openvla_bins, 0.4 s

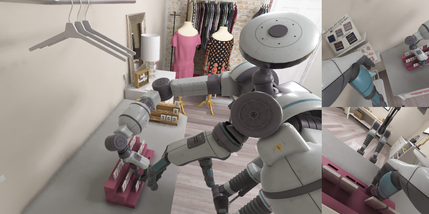R -108 368 984, -6 88 48, 98 14 -13, 1, tips 22 47 153, 30 68 155, 5 68 154. L 56 189 476, -4 86 51, 100 4 0, 119, tips 21 14 152, 30 -130 154, 6 -130 154. Base. Camera 894, 5 -86 -50

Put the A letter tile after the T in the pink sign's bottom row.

127 130 128 130 128 128 0 128 128 128 128 128 128 128 128 128 128 128 128 128 128 128 255 128 128 128 128 128 128 128 128 128 128 128 128
